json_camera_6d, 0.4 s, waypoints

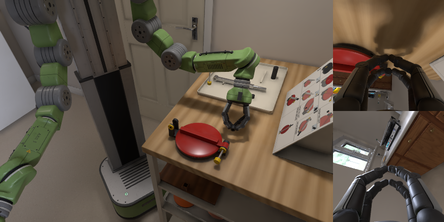R -417 356 420, -7 74 -66, -33 61 72, 0, tips 18 -7 146, 18 6 146, -18 6 146, -18 -7 146. L 262 57 867, -14 98 16, 95 18 -25, 0, tips 19 6 146, 18 -7 146, -18 -15 146, -18 15 146. Base. Camera 671, -7 -76 -64
{"right": {"position": [-0.417, 0.356, 0.420], "rotation": [-0.939, -0.276, -0.204, -0.334, 0.608, 0.720], "gripper": 0.000, "thumb": [0.018, -0.007, 0.146], "index": [0.018, 0.006, 0.146], "middle": [-0.018, 0.006, 0.146], "ring": [-0.018, -0.007, 0.146]}, "left": {"position": [0.262, 0.057, 0.867], "rotation": [0.273, -0.120, 0.955, 0.951, 0.182, -0.249], "gripper": 0.000, "thumb": [0.019, 0.006, 0.146], "index": [0.018, -0.007, 0.146], "middle": [-0.018, -0.015, 0.146], "ring": [-0.018, 0.015, 0.146]}, "base": [0.000, 0.000, 0.000]}

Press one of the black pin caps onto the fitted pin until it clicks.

{"right": {"position": [-0.290, 0.347, 0.383], "rotation": [-0.776, -0.345, -0.527, -0.600, 0.661, 0.451], "gripper": 0.000, "thumb": [0.018, -0.004, 0.144], "index": [0.018, 0.002, 0.145], "middle": [-0.018, 0.003, 0.144], "ring": [-0.018, -0.003, 0.144]}, "left": {"position": [0.251, 0.094, 0.867], "rotation": [0.441, -0.028, 0.897, 0.867, 0.272, -0.418], "gripper": 0.000, "thumb": [0.019, 0.004, 0.145], "index": [0.018, -0.004, 0.144], "middle": [-0.018, -0.010, 0.145], "ring": [-0.018, 0.010, 0.144]}, "base": [0.000, 0.000, 0.000]}
